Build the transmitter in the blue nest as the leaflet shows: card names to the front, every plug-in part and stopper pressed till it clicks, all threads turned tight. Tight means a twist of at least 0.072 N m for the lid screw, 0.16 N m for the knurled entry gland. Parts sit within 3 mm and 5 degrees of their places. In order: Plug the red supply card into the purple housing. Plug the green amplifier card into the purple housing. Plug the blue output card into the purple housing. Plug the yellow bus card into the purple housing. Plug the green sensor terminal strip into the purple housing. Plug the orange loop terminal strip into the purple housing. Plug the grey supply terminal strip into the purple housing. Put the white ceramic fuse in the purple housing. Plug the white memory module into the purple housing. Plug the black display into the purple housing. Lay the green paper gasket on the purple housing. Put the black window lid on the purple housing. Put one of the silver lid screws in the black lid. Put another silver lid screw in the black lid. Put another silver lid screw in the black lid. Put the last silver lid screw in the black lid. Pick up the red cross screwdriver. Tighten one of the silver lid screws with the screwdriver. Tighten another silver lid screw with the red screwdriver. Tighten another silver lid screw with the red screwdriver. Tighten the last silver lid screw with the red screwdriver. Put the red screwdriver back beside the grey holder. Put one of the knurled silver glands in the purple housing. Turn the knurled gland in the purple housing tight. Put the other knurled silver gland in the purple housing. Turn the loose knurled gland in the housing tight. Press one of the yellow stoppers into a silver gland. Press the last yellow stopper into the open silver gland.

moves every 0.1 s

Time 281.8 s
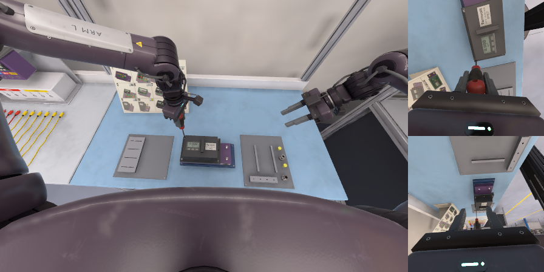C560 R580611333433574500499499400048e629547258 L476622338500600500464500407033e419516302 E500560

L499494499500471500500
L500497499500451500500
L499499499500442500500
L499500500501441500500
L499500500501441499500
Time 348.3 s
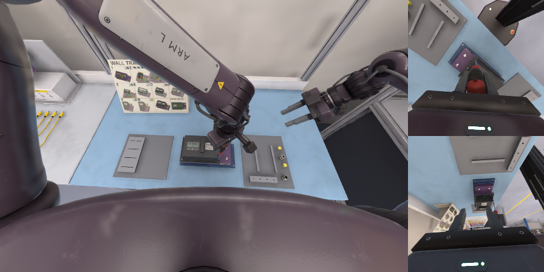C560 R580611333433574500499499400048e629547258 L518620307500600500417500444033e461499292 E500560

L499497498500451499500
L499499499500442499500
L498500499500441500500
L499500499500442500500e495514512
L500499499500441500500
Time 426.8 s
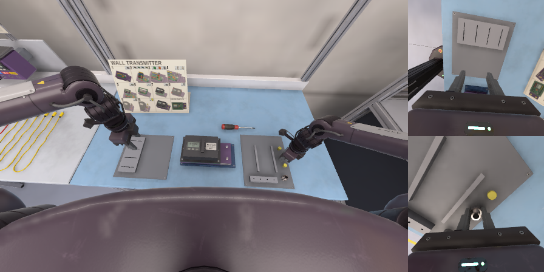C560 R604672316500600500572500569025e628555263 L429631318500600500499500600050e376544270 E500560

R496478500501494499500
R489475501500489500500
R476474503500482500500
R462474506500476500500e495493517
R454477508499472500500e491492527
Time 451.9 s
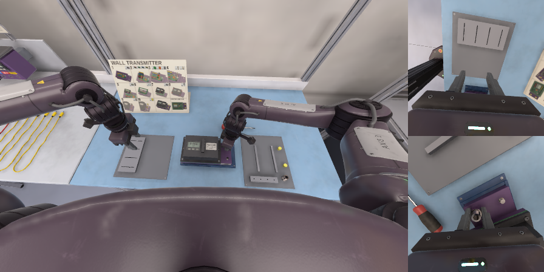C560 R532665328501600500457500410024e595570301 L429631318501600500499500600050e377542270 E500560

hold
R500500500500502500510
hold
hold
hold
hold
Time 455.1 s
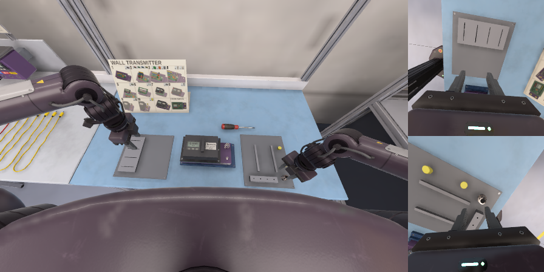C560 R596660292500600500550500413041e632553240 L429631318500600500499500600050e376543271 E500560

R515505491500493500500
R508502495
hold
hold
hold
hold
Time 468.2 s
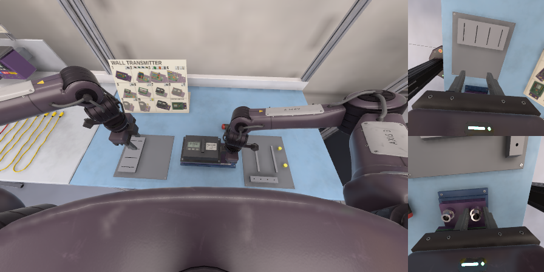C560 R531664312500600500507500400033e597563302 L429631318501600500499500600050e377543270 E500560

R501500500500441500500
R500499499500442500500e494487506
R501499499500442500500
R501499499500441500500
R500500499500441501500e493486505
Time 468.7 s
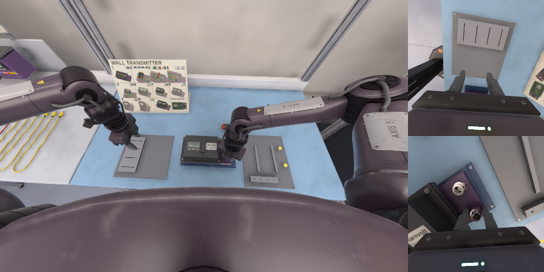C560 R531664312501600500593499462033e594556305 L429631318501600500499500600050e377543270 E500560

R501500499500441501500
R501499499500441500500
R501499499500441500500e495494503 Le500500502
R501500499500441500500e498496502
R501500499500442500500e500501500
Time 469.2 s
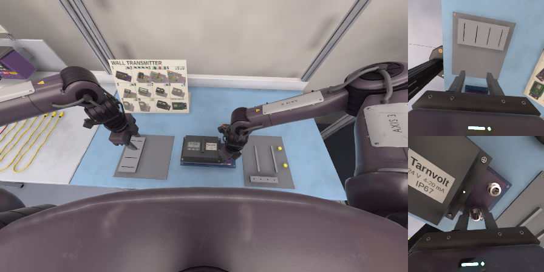C560 R531665313500600500574500567033e591551307 L429631318501600500499500600050e377543270 E500560

R501499499500441500500
R501499499500441500500e500499501
R500499499500441500500e501502500
R501500498500445500468e502503499
R501500499500466500500
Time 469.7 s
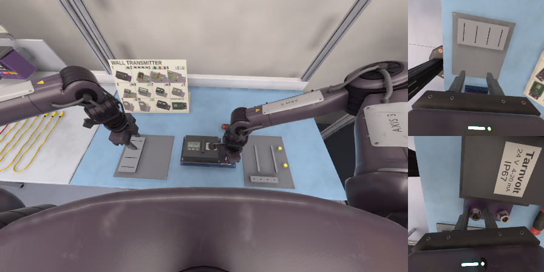C560 R531664312500600500474500597033e591551307 L429631318501600500499500600050e377543270 E500560

R501500499
R501499499500498500500
R501499499500504500500
R501499499500525500500
R501499499500547500500
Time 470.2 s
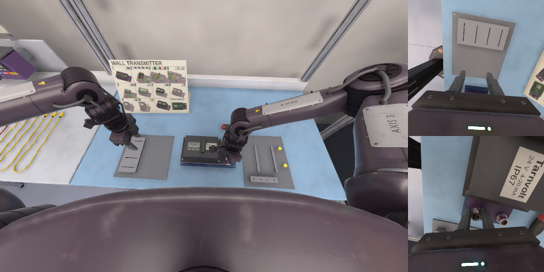C560 R531665312500600500479500598023e591553306 L429632318501600500499500600050e377543270 E500560

R501499499500557500500
R501499499501559500500
R501499499501559500500
R501499499500559500500
R501499500501559500500e505511496
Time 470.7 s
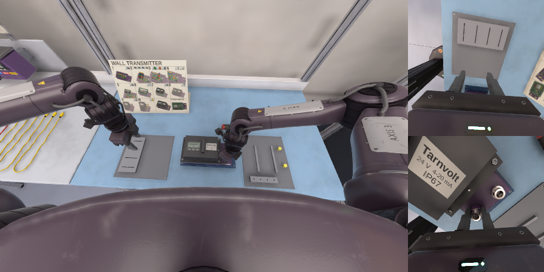C560 R531665312500600500578500562023e596561303 L429632318501600500499500600050e377543270 E500560

R501499500501559500500
R501499500501559500500
R501499500501559500500e503510496
R501499499501559500500
R501499499501558500500
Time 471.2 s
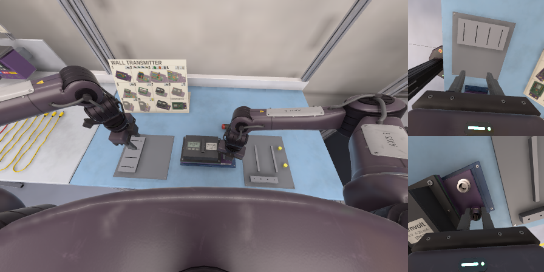C560 R531664312500600500590500456023e598567300 L429631318501600500499500600050e377543270 E500560

R501499499500558500500
R501499499500559500500e501507497
R501499499500559500500e500500500
R502499499500559500500e498499501
R502499499500559500500
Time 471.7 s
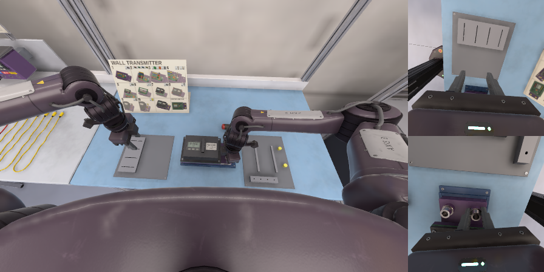C560 R531665312500600500512500401023e599570299 L429631318501600500499500600050e377543270 E500560

R502499499500559500500e499499501
R502499499500559500500
R501500499500559500500e498498502
R501499499500560500500e499497502
R501499499500555500500
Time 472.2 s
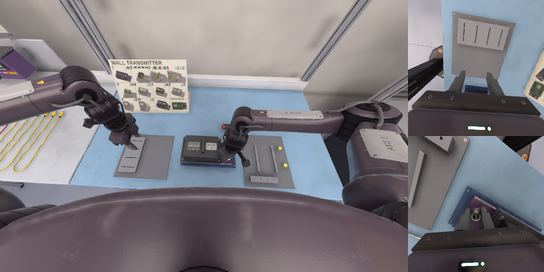C560 R531665313500600500416500446023e599570299 L429631318501600500499500600050e377543270 E500560

R501499499500534500500
R501499499500512500500
hold
hold
R501499499500500500510
R501499499500500500509
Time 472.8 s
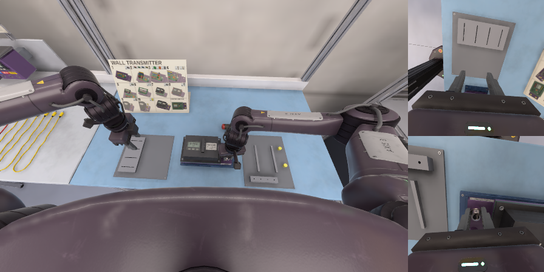C560 R531665313500600500401500485023e599571298 L429631318501600500499500600050e377543270 E500560

hold
hold
R501500499500496500500
R501500499500475500500
R501500499500453500500e497491505
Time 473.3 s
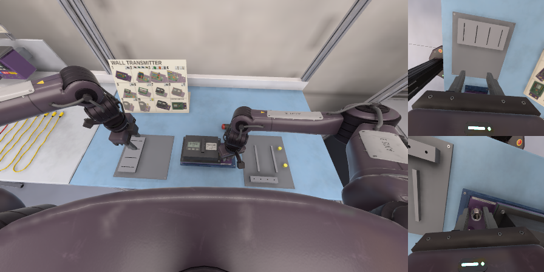C560 R531665313500600500408500461032e599571298 L429631318501600500499500600050e377543270 E500560

R501499499500443500500
R500499499500441500500e496489506
R500499498500441500500
R500499499500441500500e494487507
R501500499500441500500
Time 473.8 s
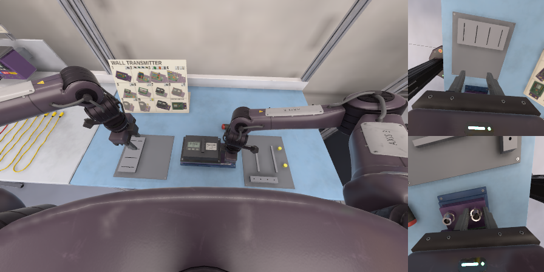C560 R531665313500600500484500401032e597564302 L429631318501600500499500600050e377543270 E500560

R501499499500441500500
R501499499500441500500e495486506
R501499499500442500500
R500500499500441500500
R500500499500441500500
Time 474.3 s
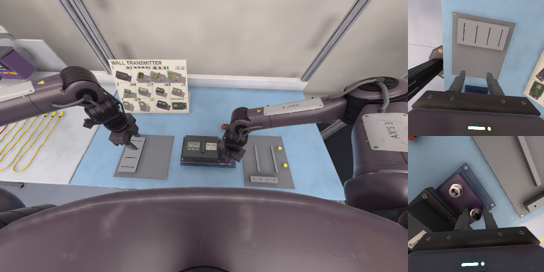C560 R531665313501600500588500452032e594558304 L429631318501600500499500600050e377543270 E500560

R501499499500441500500e491485506
R501499499500441500500
R501499499500441500500
R501499499500441500500e498494502
R501499499500442501500
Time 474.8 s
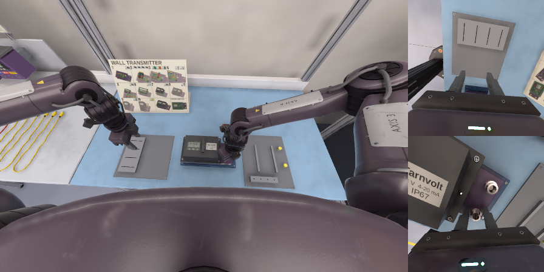C560 R531664312500600500581499558032e591551307 L429631318501600500499500600050e377543270 E500560

R501500499500441500500e500499501
R501500499500441500500e501504500 Le500501502
R501500499499441500500e501502500
R501499499500441500500e501502499 Le503496504
R500499499500446500468e499501500
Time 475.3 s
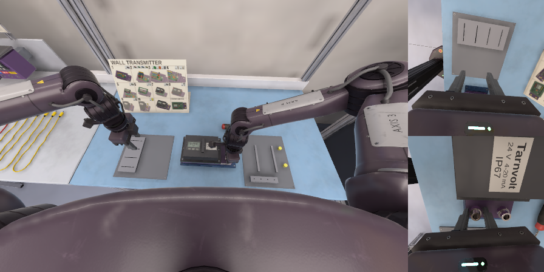C560 R531664312500600500484500599032e591551307 L429631318500600500499500600050e377543270 E500560

R501499499500466500500
hold
R501500499500498500500
hold
hold
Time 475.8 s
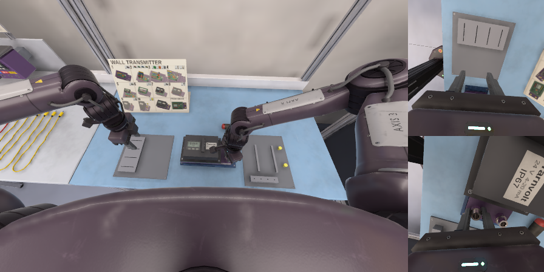C560 R531664313500600500464500593025e590550307 L429630318501600500499500600050e377542270 E500560

R500500499500505500500
R500500499500525500500
R500500499500547500500
R500500499500557500500
R500500499501559500500
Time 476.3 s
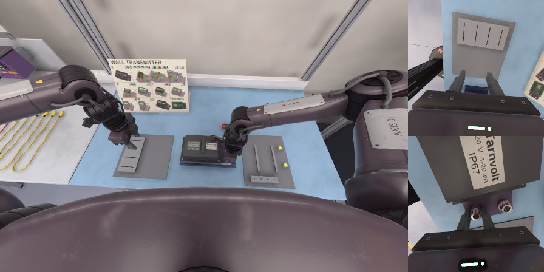C560 R531664312501600500533500594025e593555305 L429630318501600500499500600050e377542270 E500560

R501500499501559500500
R501500499501559501500
R501500500501559501500e504510495
R501500500500560500500
R501500500500559500500
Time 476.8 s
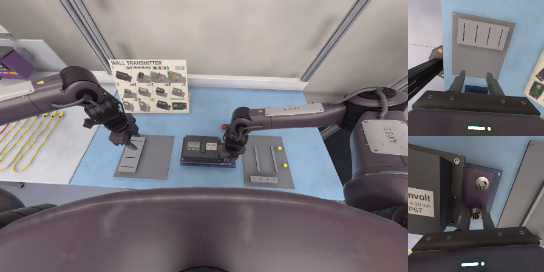C560 R531665313500600500599500511025e596562303 L429631318501600500499500600050e377543270 E500560

R501500500501559500500
R501500500501559500500
R501500500500559500500
R502500500500558500500e501510496
R502500500501559500500
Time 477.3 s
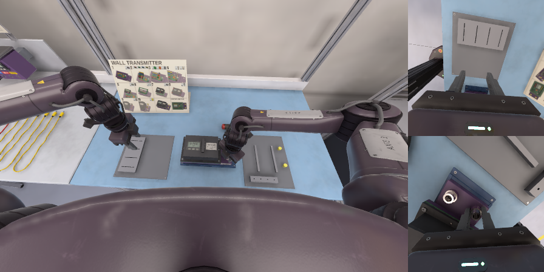C560 R531665313500600500554500416025e599569299 L429631318501600500499500600050e377543270 E500560

R502500499500559500500e500505498
R502500499500559500500e500498501
R502500499500559500500
R502500499500559500500e498499501
R502500499500559500500e498498502
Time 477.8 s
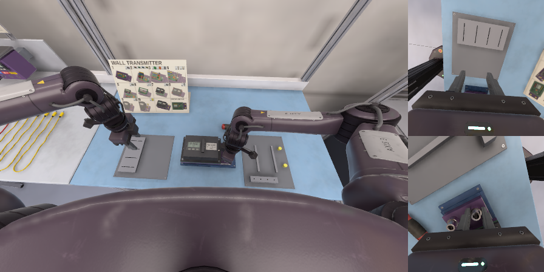C560 R531665313500600500447500415025e599571299 L429631318501600500499500600050e377543270 E500560

R502500499500559500500e498500501
R502500499500559500500e499499501
R502500499500554500500
R502500499500534500500
R501500498500512500500
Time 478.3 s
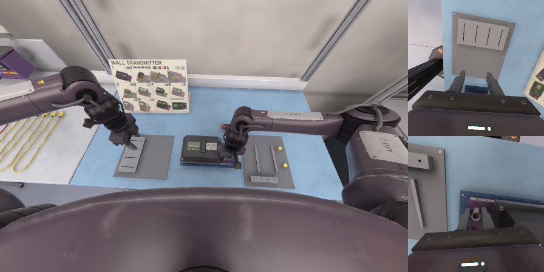C560 R531665313500600500401500485025e599571298 L429631318501600500499500600050e377543270 E500560

hold
hold
R501500498500500500510
R501500498500500500507
hold
hold
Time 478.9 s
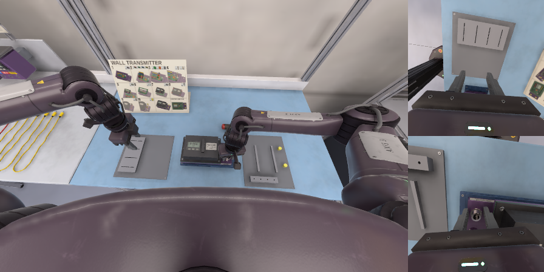C560 R531665312500600500401500486032e599572298 L429631318501600500499500600050e377543270 E500560

R501500500500496500500
R501500500500475500500e498493504
R500499499500453500500
R500499499500443500500
R501499499500441500500e496489506
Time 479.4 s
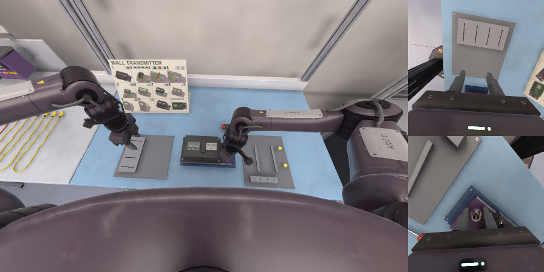C560 R531665312500600500434500425032e598568300 L429631318501600500499500600050e377543270 E500560

R501499499500441500500
R500499499500441500500
R501499499500440500500e495487506
R501499499500441500500
R501500500500441500500
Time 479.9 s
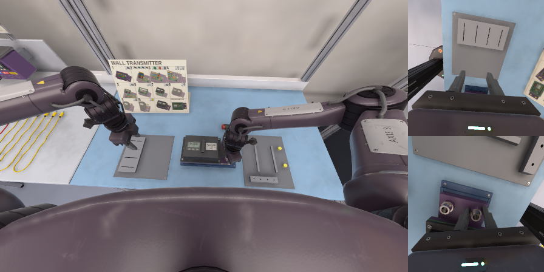C560 R531665312501600500539500408032e596562303 L429631318501600500499500600050e377543270 E500560

R500500499500441501500e493486506
R500499499500441501500
R501499499500441500500
R501499499500441500500
R501499499500442500500e491485506
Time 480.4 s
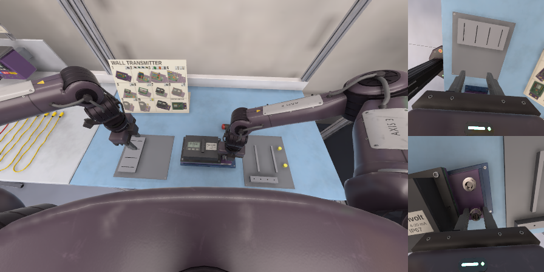C560 R531665313500600500600500495032e593555306 L429631318501600500499500600050e377543270 E500560

R501500499500442500500
R501499499500441500500e497494502
R500499499500441500500e500501500
R501500499500441500500e501502500
R501500499500441501500e502503499 Le500501502
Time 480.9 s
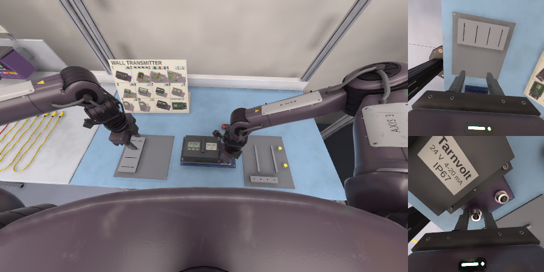C560 R531665313500600500548500588032e590551307 L429631318501600500499500600050e377543270 E500560

R501499499500441500500
R501499499500441500500e499500500 Le502499503
R500500499500445500468
R501500499500466500500
hold
